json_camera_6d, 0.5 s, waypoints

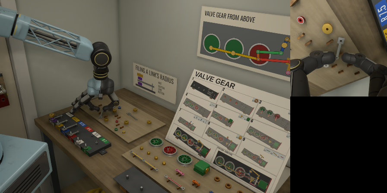R -199 62 1186, -8 82 56, -99 -2 -10, 11, tips 0 -19 157, 30 124 157, 0 16 160, -30 125 157. Base. Camera 612, 1 -90 -44
{"arm": {"position": [-0.199, 0.062, 1.186], "rotation": [0.074, 0.565, -0.822, -0.994, -0.023, -0.105], "gripper": 0.011, "thumb": [0.000, -0.019, 0.157], "index": [0.030, 0.124, 0.157], "middle": [0.000, 0.016, 0.160], "ring": [-0.030, 0.125, 0.157]}, "base": [0.000, 0.000, 0.000]}

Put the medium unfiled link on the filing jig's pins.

{"arm": {"position": [-0.200, 0.081, 1.194], "rotation": [0.073, 0.565, -0.822, -0.994, -0.024, -0.105], "gripper": 0.012, "thumb": [0.000, -0.018, 0.157], "index": [0.030, 0.124, 0.157], "middle": [0.000, 0.016, 0.159], "ring": [-0.030, 0.125, 0.157]}, "base": [0.000, 0.000, 0.000]}
